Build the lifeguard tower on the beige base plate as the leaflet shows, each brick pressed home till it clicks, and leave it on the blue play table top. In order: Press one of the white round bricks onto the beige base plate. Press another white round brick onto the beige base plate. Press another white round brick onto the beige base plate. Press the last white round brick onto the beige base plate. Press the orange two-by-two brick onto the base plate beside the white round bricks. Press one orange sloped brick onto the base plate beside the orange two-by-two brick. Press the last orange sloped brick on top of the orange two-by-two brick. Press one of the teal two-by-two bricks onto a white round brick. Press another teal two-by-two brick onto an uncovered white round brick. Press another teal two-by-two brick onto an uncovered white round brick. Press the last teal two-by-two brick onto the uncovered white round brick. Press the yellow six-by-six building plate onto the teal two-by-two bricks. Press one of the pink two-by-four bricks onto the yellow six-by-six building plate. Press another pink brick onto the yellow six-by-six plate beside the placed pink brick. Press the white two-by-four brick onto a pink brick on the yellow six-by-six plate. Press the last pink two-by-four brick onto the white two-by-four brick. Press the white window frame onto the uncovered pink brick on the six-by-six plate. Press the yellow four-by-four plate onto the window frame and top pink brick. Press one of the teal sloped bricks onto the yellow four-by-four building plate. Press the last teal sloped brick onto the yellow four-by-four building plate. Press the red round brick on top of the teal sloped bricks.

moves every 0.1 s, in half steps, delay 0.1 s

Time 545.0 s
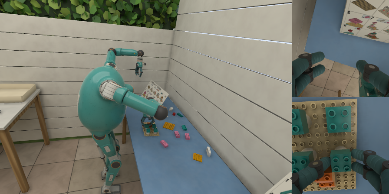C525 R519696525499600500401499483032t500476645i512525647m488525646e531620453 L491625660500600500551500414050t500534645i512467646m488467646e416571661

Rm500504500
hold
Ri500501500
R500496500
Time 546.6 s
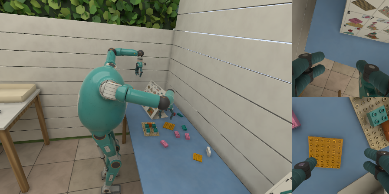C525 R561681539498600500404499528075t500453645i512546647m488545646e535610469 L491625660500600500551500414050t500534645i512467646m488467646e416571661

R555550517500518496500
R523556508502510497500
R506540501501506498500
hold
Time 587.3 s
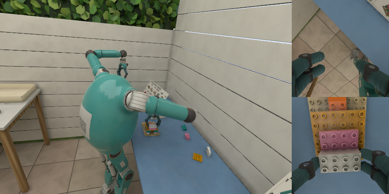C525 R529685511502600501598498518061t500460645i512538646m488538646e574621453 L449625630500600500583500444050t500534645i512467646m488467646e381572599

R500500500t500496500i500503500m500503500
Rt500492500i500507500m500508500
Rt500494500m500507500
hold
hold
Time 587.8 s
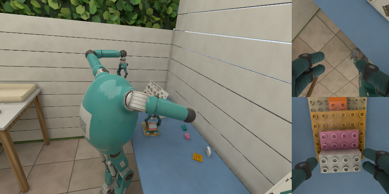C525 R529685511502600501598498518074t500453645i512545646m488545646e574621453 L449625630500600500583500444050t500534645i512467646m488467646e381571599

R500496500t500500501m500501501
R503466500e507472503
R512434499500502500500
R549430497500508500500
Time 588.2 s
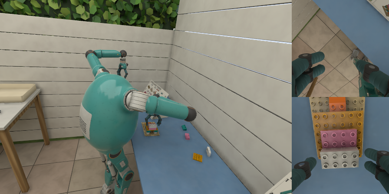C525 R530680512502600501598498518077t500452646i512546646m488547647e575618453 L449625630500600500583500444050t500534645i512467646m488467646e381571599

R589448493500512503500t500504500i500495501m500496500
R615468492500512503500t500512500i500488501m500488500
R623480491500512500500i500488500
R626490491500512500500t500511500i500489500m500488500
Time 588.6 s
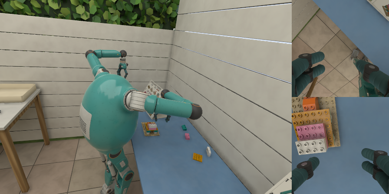C525 R549670510501600501599499510063t500460646i512539647m488540647e578608443 L449625630500600500583500444050t500534645i512467646m488467646e381571599

R625496492500512500500t500504499i500497499m500497499
R623504491500514500500t500513497i500490498m500490498
R622512492500514500500t500503500i500497500m500497500
R622526492500512500500t500512498i500490499m500490499
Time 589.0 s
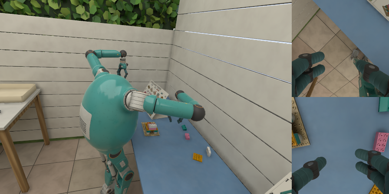C525 R576670508500600501600500500041t500471644i512529646m488530646e578604434 L449625630500600500583500444050t500534645i512467646m488467646e381571599

R615540492499512498500t500496501i500502501m500501501e501510512
R603558493499512498500
R587568495499512498500
R557574497500508500500
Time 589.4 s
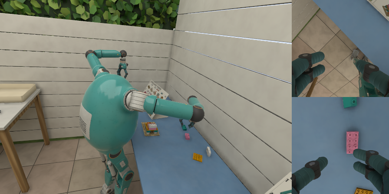C525 R599679506500600500600500491042t500470645i512529647m488529647e578607435 L449625630500600500583500444050t500534645i512467646m488467646e381572599

R527568500502504499500
R508544501500502497500
hold
R498502501
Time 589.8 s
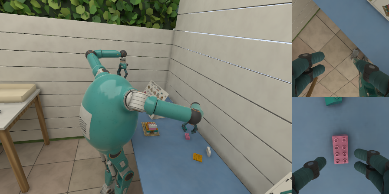C525 R605691506500600500599500488044t500469645i512530647m488530647e577614439 L449625630500600500583500444050t500534645i512467646m488467646e381572599

hold
hold
hold
R501526502
R501552502
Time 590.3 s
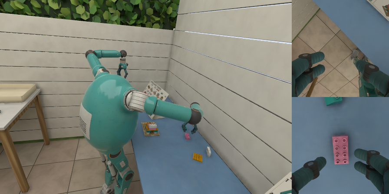C525 R605691506500600500599500488044t500469645i512530647m488530647e577614439 L449625630500600500583500444050t500534645i512467646m488467646e381571599

R500558500
R501544502t500504500i500496500m500496500
R500524500i500495500m500495500
Rt500505500i500495500m500495500
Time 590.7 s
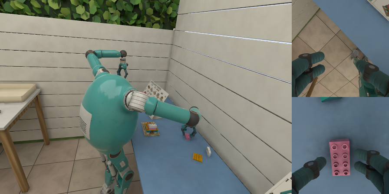C525 R605701506500600500599500488043t500469645i512529647m488529647e575620442 L449625630500600500583500444050t500534645i512467646m488467646e381572599

R500500500t500504500i500495500m500495500
Rt500504500i500495500m500495500
Rt500504500i500495500m500495500
Rt500504500i500495500m500495500
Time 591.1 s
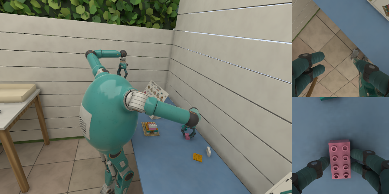C525 R605702506500600500599500488031t500475645i512523647m488523647e575620442 L449625630500600500583500444050t500534645i512467646m488467646e381571599

Rt500503499i500497499m500497499
Rt500510496i500492497m500492497
Rt500517493i500487495m500487495
R500494500500498500500t500519493i500486495m500486495
R498466501500492500500i500486495m500486495
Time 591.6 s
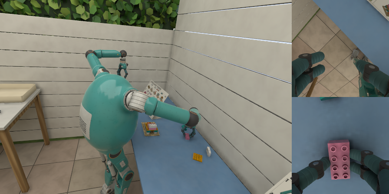C525 R605702506500600500599500488026t500477645i512520646m488520646e575620442 L449625630500600500583500444050t500534645i512467646m488467646e381572599

R490436503500482500500e510460486
R461418503500460500500
R431414507500440500500
R415420509498432501500
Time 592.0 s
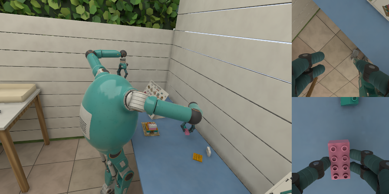C525 R599688507500600500600500510026t500477645i512520646m488520646e577613438 L449625630500600500583500444050t500534645i512467646m488467646e381571599

R408428509498430501500
R399436510498430501500
R394444509498430501500
R389452510498428501500e504474512
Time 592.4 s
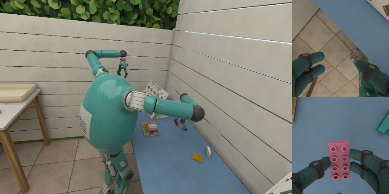C525 R579673509501600500582499557026t500477645i512520646m488520646e578606435 L449625630500600500583500444050t500534645i512467646m488467646e381572599

R387460510500428500500
R384468509498428501500
R384476509500430503500
R383486505500430503500
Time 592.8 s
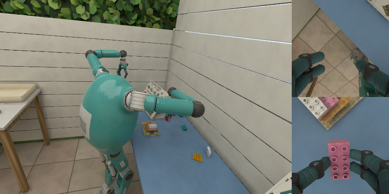C525 R555665511501600500541500591026t500477645i512520646m488520646e578602439 L449625630500600500583500444050t500534645i512467646m488467646e381572599

R386500502498432501500
R401522499498438501500
R426540499500448500500
R460552499501466502500
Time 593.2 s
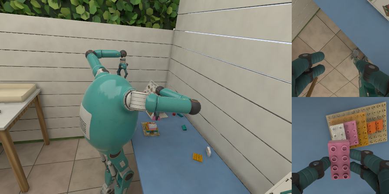C525 R533667511501600500494500600026t500477645i512520646m488520646e578605451 L449625630500600500583500444050t500534645i512467646m488467646e381572599

R486550500501484502500
R499532498
hold
hold
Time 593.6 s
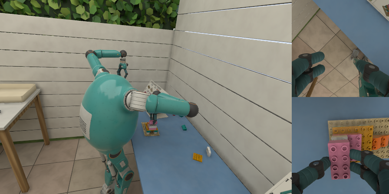C525 R529676511500600500483500598026t500477645i512520646m488520646e576611454 L449625630500600500583500444050t500534645i512467646m488467646e381572599

hold
R500510503t500524490i500481493m500481493
R500518503t500526489i500480492m500480492
R498516501i500479492m500479492
R500510500
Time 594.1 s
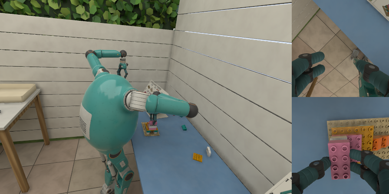C525 R529677511500600500483500599025t500478645i512520646m488520646e576612454 L449625630500600500583500444050t500534645i512467646m488467646e381572599

R499508498
R499508498
R499514498e499502498
R500520497e499504498
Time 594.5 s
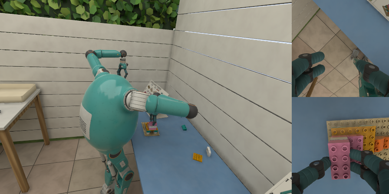C525 R529679511500600500483500599025t500478645i512520646m488520646e576614454 L449625630500600500583500444050t500534645i512467646m488467646e381572599

R500526497
R502530496
R501526494
R501524494498502501500
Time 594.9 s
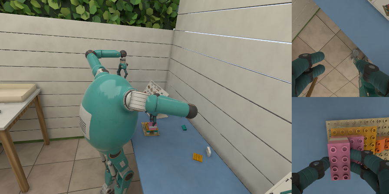C525 R529681511500600501483499599025t500478644i512520646m488520646e576613453 L449625630500600500583500444050t500534645i512467646m488467646e381572599

hold
hold
R500510497
R500500500500500500500t500520492i500485495m500485495
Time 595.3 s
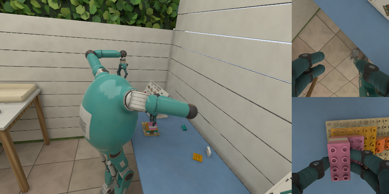C525 R529681511500600501483499599025t500478644i512520645m488520645e576614453 L449625630500600500583500444050t500534645i512467646m488467646e381572599

R500500503t500507498i500494499m500494499
Rt500499500i500501500m500501500
Rt500499500i500502500m500502500
R500502500t500498500i500503500m500503500
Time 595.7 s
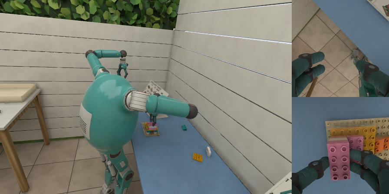C525 R529681512500600501483499599028t500476645i512520646m488521646e576614453 L449625630500600500583500444050t500534645i512467646m488467646e381572599

Rt500497500i500504500m500504500
Rt500493500i500507500m500507500
Ri500507500m500507500
Rt500497500
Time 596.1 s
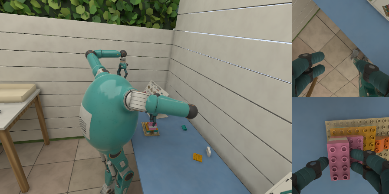C525 R529681512500600501483499599036t500472645i512525646m488525646e576614453 L449625630500600500583500444050t500534645i512467646m488467646e381571599

hold
R500494500
R500466500
R508436497500502500500
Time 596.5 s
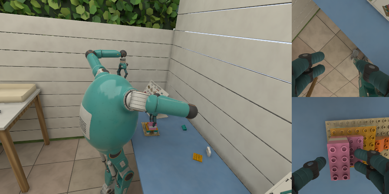C525 R529680512500600501483499599044t500468645i512530646m488530646e576613453 L449625630500600500583500444050t500534645i512467646m488467646e381571599

R543432484500506500500
R581450469500508500500t500495501i500505501m500505501
R603474459500508500500t500487501i500514501m500514501
R610494451498508501500t500485500i500515500m500515500
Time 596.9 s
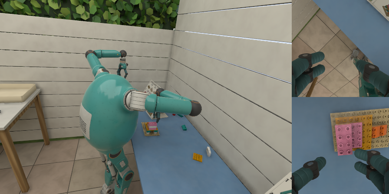C525 R538668508500600502487498599046t500467645i512531646m488531646e578604445 L449625630500600500583500444050t500534645i512467646m488467646e381571599

R612506450498508501500
R612508450499508498500
R612510450499508498500
R609512449499508498500i500501500m500501500
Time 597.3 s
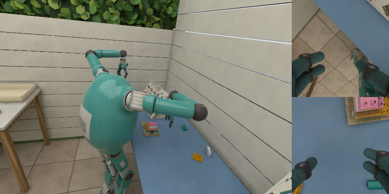C525 R561668498500600501493499600075t500453645i512545647m488545646e577599425 L449625630500600500583500444050t500534645i512467646m488467646e381571599

R611514448500508500500e486482453
R611514448500508500500
R610512451499508498500
R609514449499508498500
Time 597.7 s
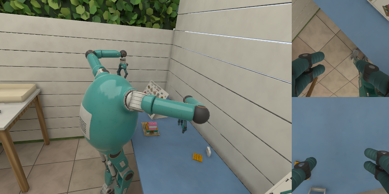C525 R585670487499600501499499600076t500453645i512546646m488546646e574596414 L449625630500600500583500444050t500534645i512467646m488467646e381572599

R609516450499508498500
R608518448500508497500
R606522449500508497500
R605528447499508498500
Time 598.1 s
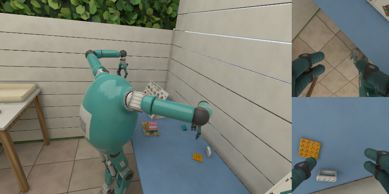C525 R608673476499600500505500600076t500453645i512546646m488546646e573597412 L449625630500600500583500444050t500534645i512467646m488467646e381572599

R600538451499508498500
R585548457499506498500e509530537
R555560471499504498500
R528560487
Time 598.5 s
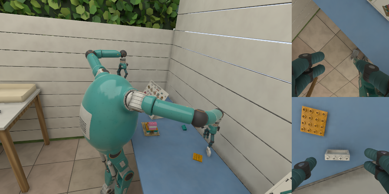C525 R629681465499600500510500599076t500453645i512546646m488546646e575603418 L449625630500600500583500444050t500534645i512467646m488467646e381572599

R507544495499502498500
hold
hold
hold
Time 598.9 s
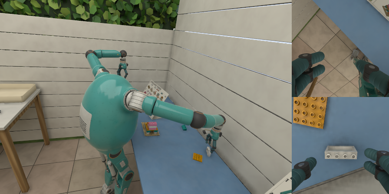C525 R633690463500600500512500599076t500453645i512546646m488546646e575608422 L449625630500600500583500444050t500534645i512467646m488467646e381571599

R497528502500494500500
R494552502500488500500
R496558501500490500500
R500542500t500504500i500496500m500496500
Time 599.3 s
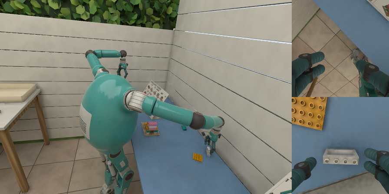C525 R632695463500600500507500600076t500453645i512546646m488546646e575611423 L449625630500600500583500444050t500534645i512467646m488467646e381571599

R500524500t500512500i500488500m500488500
R498508501t500512500i500488500m500488500
Rt500512500i500488500m500488500
Rt500502500i500499500m500498500
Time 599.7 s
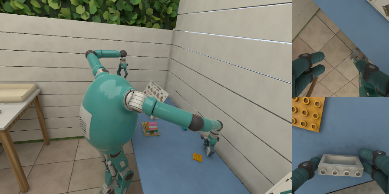C525 R632701463500600500506500600059t500461645i512537647m488538647e575615424 L449625630500600500583500444050t500534645i512467646m488467646e381571599

Rt500508498i500497499m500492499
Rt500515496i500493498m500486497
Rt500517496i500491498m500485497
R500496500t500519496i500489498m500480496
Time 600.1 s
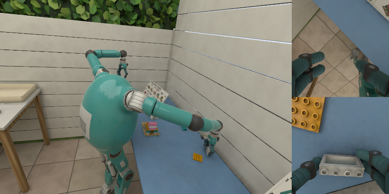C525 R632701463500600500506500600054t500464645i512531646m488539647e575615424 L449625630500600500583500444050t500534645i512467646m488467646e381571599

R498466501500504500500m500477496
R490434507500508500500i500494499m500476496
R460426523500518500500i500497500m500475496
R427436542500528500500i500499500e496448463
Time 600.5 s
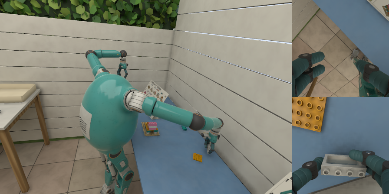C525 R631694464500600500509500600047t500467645i512521644m488541647e575611422 L449625630500600500583500444050t500534645i512467646m488467646e381571599

R407452552501532502500e496454471
R400462556500532503500
R397472559500532503500
R397472559501532502500
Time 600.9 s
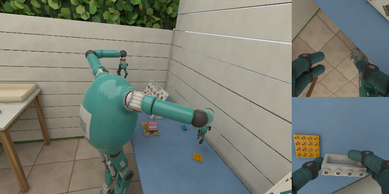C525 R613683474501600500530500595046t500467645i512519644m488541647e574601415 L449625630500600500583500444050t500534645i512467646m488467646e381572599

R394474558501534502500
R397476559501534502500
R395478560500532503500
R394478558500532503500e512500538
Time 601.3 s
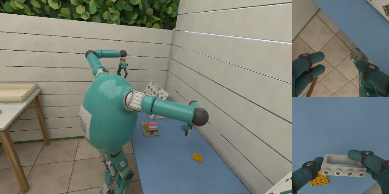C525 R591677486501600500552499586046t500467645i512519644m488541647e574600416 L449625630500600500583500444050t500534645i512467646m488467646e381572599

R396476557501534502500
R396478557500534503500
R396478557500532503500
R396480557501532502500
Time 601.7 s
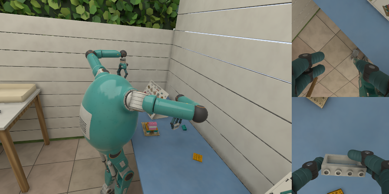C525 R569672499500600500571500571046t500467645i512519644m488541647e577601426 L449625630500600500583500444050t500534645i512467646m488467646e381572599

R394482558501534502500
R396484557498534501500e501512598
R396488557498532501500
R396496557501532502500
